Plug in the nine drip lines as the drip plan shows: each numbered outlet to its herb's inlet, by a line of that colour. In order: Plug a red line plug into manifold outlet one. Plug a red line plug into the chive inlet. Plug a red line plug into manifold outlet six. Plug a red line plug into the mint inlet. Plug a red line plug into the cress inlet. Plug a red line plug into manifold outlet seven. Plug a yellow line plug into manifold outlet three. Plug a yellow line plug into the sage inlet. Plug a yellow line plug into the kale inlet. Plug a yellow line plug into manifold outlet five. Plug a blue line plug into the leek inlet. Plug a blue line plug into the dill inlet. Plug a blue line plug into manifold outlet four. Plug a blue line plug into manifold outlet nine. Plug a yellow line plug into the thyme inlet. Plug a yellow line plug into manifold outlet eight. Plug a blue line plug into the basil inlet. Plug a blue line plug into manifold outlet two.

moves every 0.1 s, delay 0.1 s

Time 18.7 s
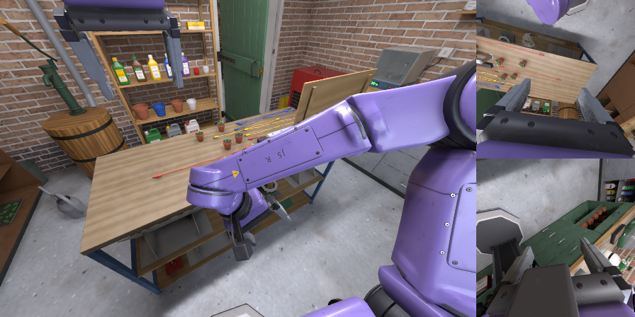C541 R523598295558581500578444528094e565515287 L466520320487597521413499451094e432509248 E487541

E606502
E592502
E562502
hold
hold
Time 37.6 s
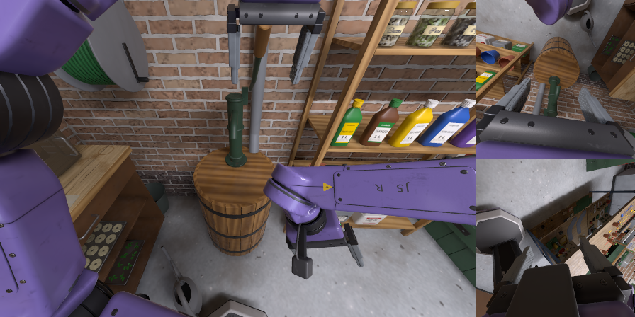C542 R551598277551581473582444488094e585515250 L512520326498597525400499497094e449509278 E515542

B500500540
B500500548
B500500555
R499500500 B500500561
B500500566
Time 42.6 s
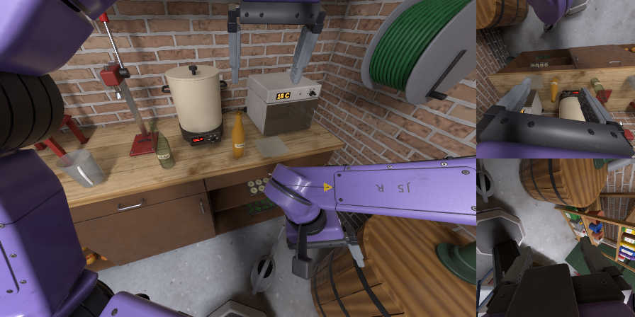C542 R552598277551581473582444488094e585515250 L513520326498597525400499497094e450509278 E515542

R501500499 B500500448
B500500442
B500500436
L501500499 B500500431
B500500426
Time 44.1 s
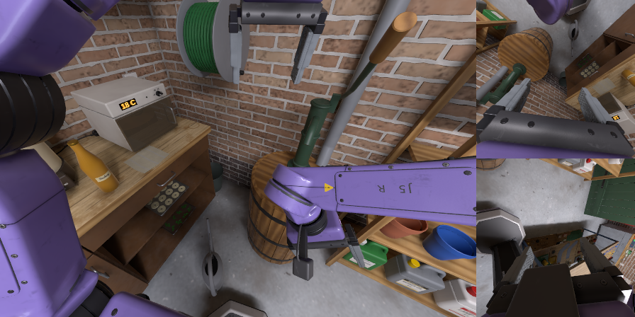C542 R552598276551581473582444488094e585515250 L513520326498597525400499497094e450509277 E515542

B500500429
B500500434
B500500440
B500500447
B500500454
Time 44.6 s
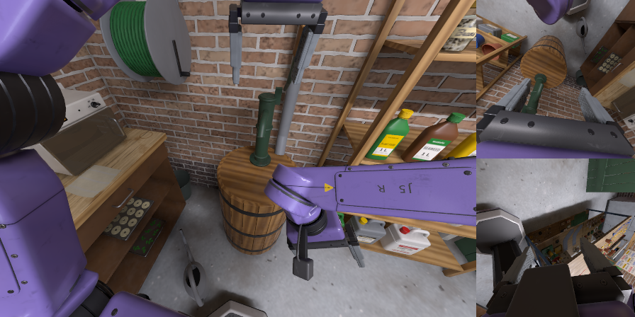C542 R552598276551581473582444488094e585515250 L513520326498597525400499497094e450509278 E515542

B500500461
B500500469
L499500500 B500500477
B500500486
R499500501 L498500500 B501500493
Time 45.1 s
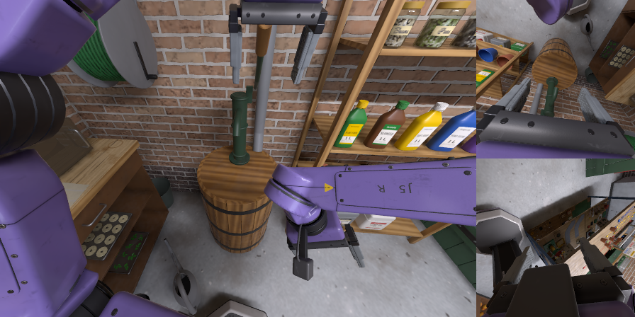C542 R552598276551581473582444488094e585515250 L513520326498597525400499497094e450509278 E515542

B502500490
B506500476
L501500501 B510500457
B513500443
R503501500 B514500436
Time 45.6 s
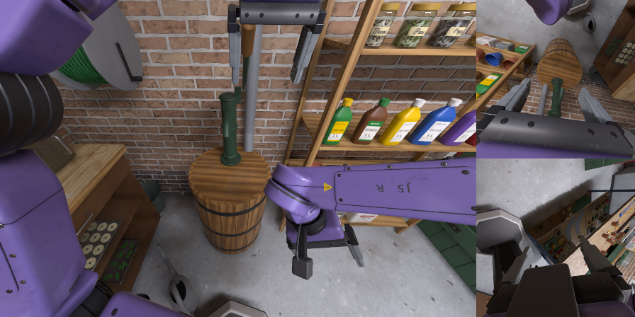C542 R552598277552581473582444488094e586515250 L513520326499597525400499497094e450509278 E515542

L503500500 B514499437
B512500444
R499499499 B509500458
B505500476
L497500499 B503500490
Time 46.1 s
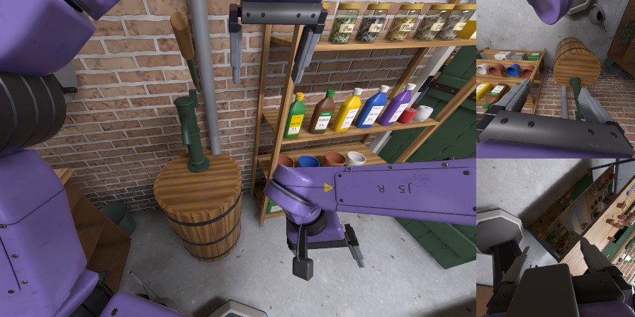C542 R552598276551581473582444488094e585515249 L513520326498597525400499497094e450509278 E515542

R498499500 B504500493
L497500500 B508500484
B512500473
L503500502 B517500463
R503501501 B521499454
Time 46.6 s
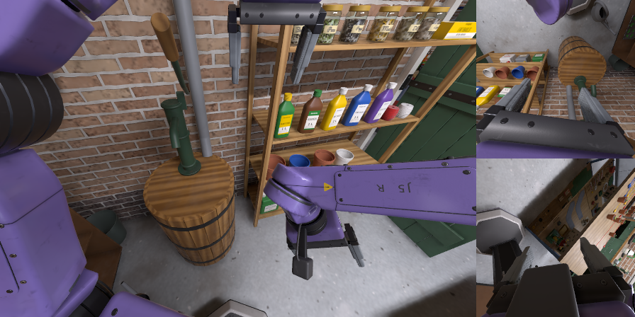C542 R552598277551581473582444488094e586515250 L513520326498597525400499497094e450509278 E515542

B525499446
L501500500 B527499439
L501500500 B530498433
B533498426
B536497423
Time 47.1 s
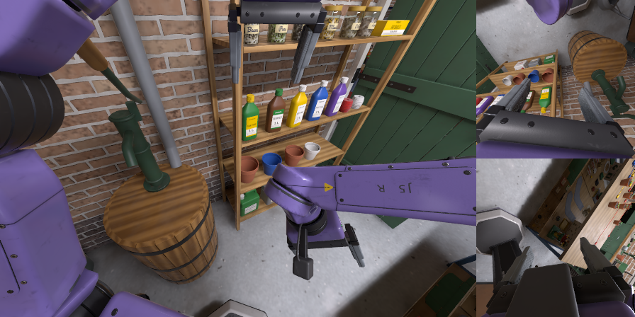C542 R552598276551581473582444488094e586515250 L513520326498597525400499497094e450509277 E515542

L502501501 B537497419
B538497417
R501500499 L501500499 B539497417
B539497416
B538497416
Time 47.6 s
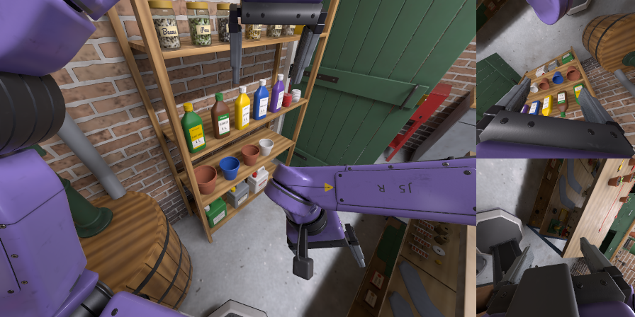C542 R552598276551581473582444488094e586515250 L513520326498597525400499497094e450509277 E515542

B537497419
B536497423
B534497427
B531497433
B528498440
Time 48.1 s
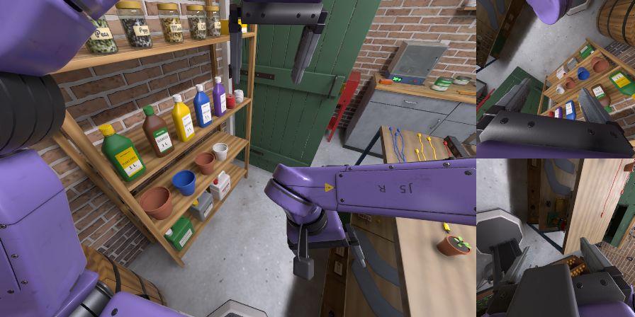C542 R552598276551581473582444488094e586515249 L513520326498597525400499497094e450509277 E515542

B525498448
B522498454
B518499462
R499500500 B514499471
L498499499 B510499480
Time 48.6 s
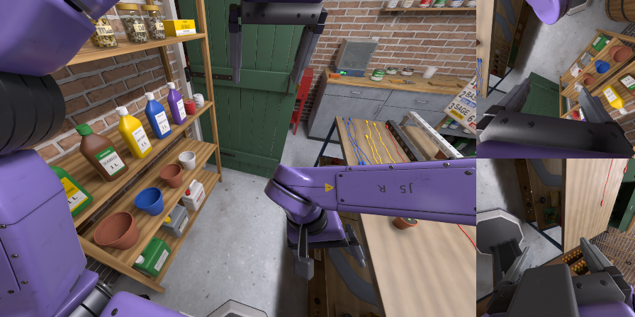C542 R552598276551581473582444488094e585515249 L513520326498597525400499497094e450509277 E515542

B505499488
L497499499
R498499499
hold
hold
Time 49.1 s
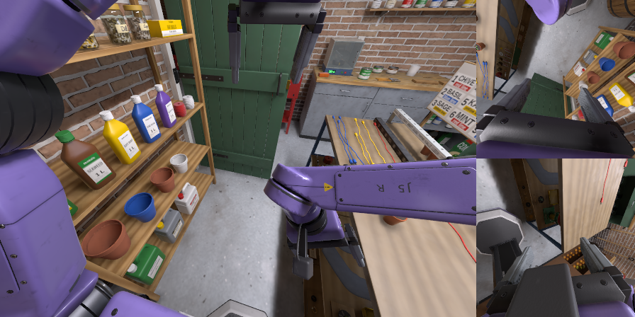C542 R552598277551581473582444488094e585515250 L513520326498597525400499497094e450509277 E515542

hold
B500500500
B503500500
B509500501
B515500501
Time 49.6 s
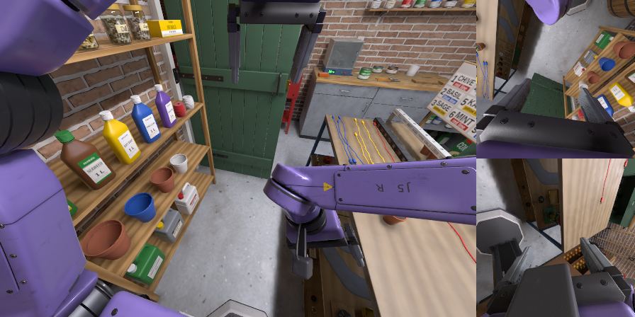C542 R551598277551581473582444488094e585515250 L512520326498597525400499497094e450509278 E515542

B521500503
B528500504
B534500505
B539500505
B544501504
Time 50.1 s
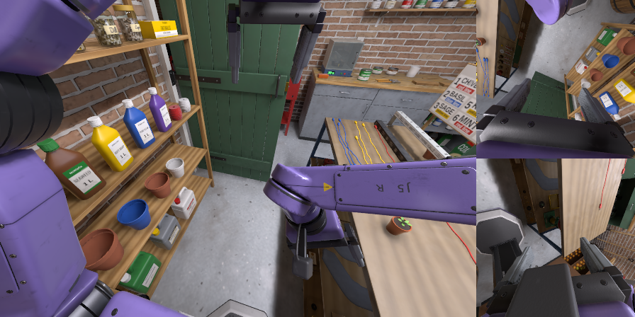C542 R551598277551581473582444488094e585515250 L512520326498597525400499497094e450509278 E515542

B550501504
B555501503
B559501502
B562501502
B566501501
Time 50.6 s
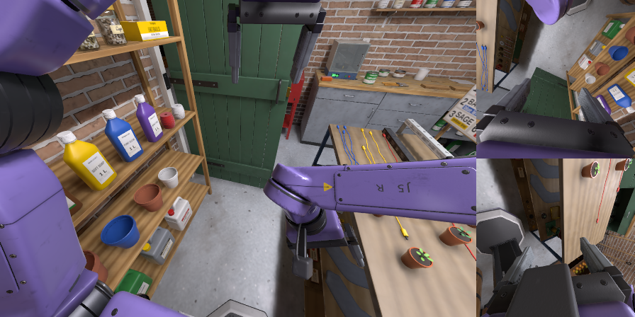C542 R551598277551581473582444488094e585515250 L513520326498597525400499497094e450509278 E515542

B569501501
B571500501
B573500500
B574500501
B575500502
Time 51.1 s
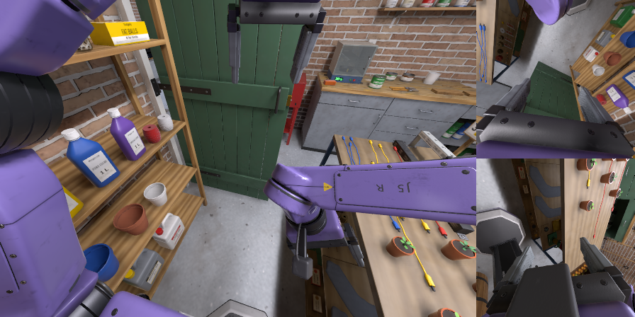C542 R551598277551581473582444488094e585515250 L512520326498597525400499497094e450509277 E515542

B575500502
B575500502
B574501502
B573501502
B571500500
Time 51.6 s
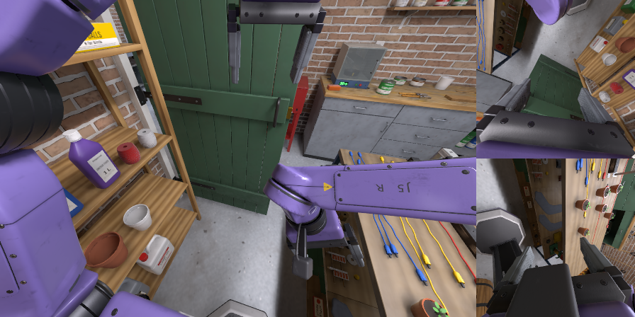C542 R551598277551581473582444488094e585515250 L512520326498597525400499497094e450509277 E515542

B568500499
B565500501
B562500502
B558500502
B553500502
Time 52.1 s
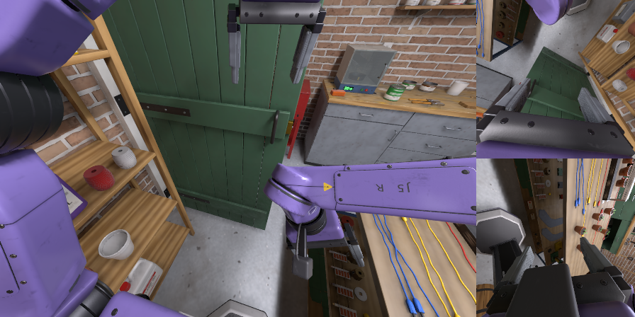C542 R551598277551581473582444488094e585515250 L512520326498597525400499497094e449508277 E515542

B548500501
B543500501
B538500501
B532500501
B526500501
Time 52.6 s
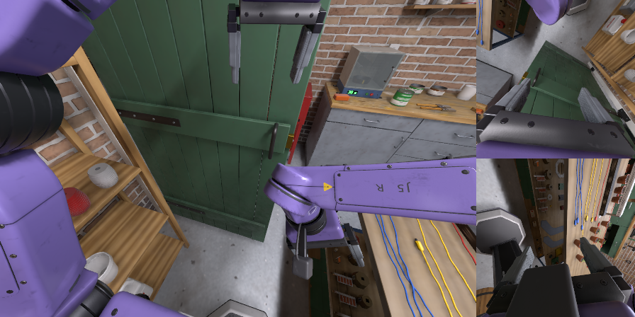C542 R551598276551581473582444488094e585515250 L512520326498597525400499497094e449508277 E515542

B520500500
B514500500
B508500500
B502500499
B500500494
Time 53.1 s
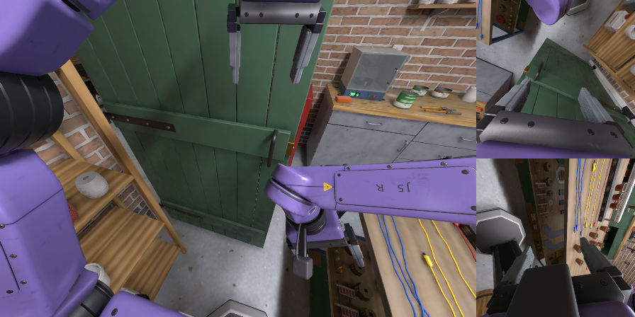C542 R551598276551581472582444488094e585515250 L512520326498597524400499497094e449508277 E515542

B499500488
B499500482
B499500476
R501500500 B500500470
B500500465
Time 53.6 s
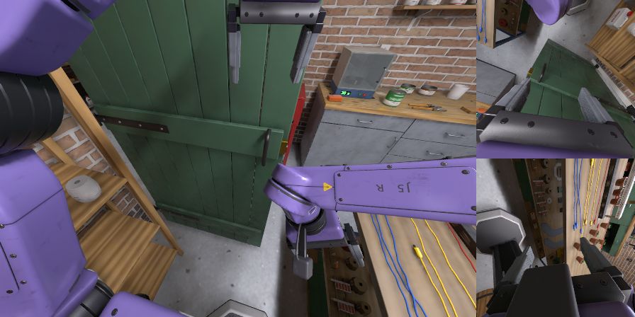C542 R551598277551581473582444488094e585515250 L513520326498597525400499497094e450509277 E515542

B499500460
L501500499 B499500454
B499500449
B499500444
B499500440
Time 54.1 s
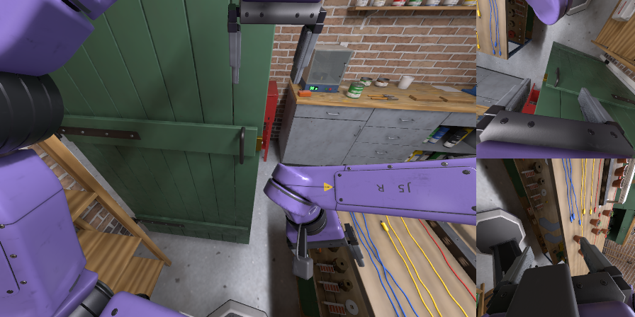C542 R552598277551581473582444488094e585515250 L513520326498597525400499497094e450509277 E515542

B499500436
R500500499 B498500432
B498500428
L501499499 B498500424
B499500422
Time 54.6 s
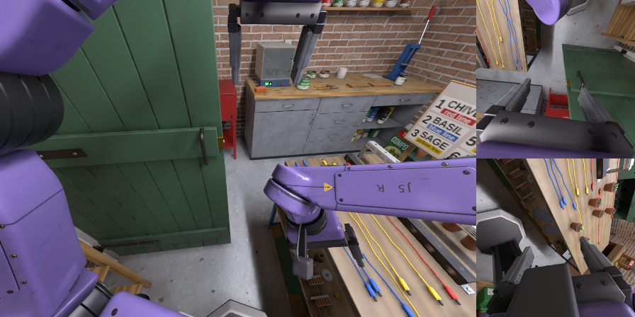C542 R552598276551581473582444488094e585515250 L513520326498597525400499497094e450509277 E515542

R501500500 B499500419
B498500417
B498500415
B498500414
B498500412
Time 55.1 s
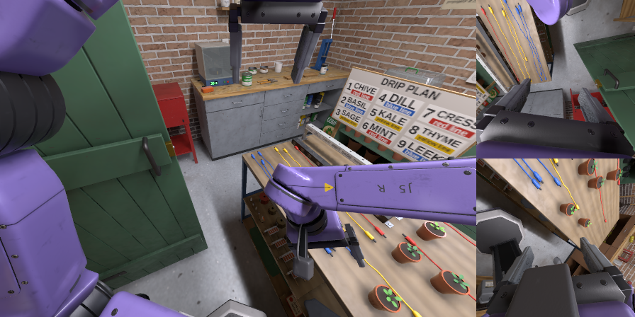C542 R552598276551581473582444488094e585515250 L513520326498597525400499497094e450509277 E515542

L500500500 B498500411
B499500411
B499500412
B498500413
B498500414
